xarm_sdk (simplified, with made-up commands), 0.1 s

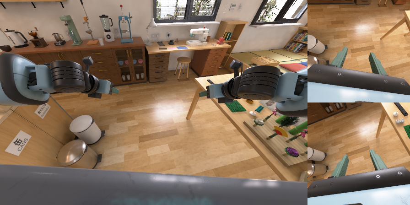R 485 -229 361, 66 10 -74, 14 -99 0, 60. L 487 232 362, 66 -9 -74, -13 -99 0, 60. Base. Head 3 45. Camera 114 4 670, 70 4 -71, 5 -100 0
right.set_servo_cartesian([485.5, -229.5, 361.3, -179.6, -42.2, 7.8])
right.set_gripper_position(461)
left.set_servo_cartesian([487.3, 231.6, 361.8, -179.9, -42.0, -7.5])
left.set_gripper_position(466)
base.move(0.0, 0.0, 0.0)
head.move(2.9, 45.3)

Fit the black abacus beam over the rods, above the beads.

right.set_servo_cartesian([485.7, -229.0, 361.3, -179.7, -42.2, 7.8])
left.set_servo_cartesian([487.2, 231.8, 361.9, -180.0, -42.0, -7.5])
base.move(7.7, 3.0, -0.6)
head.move(3.0, 45.2)
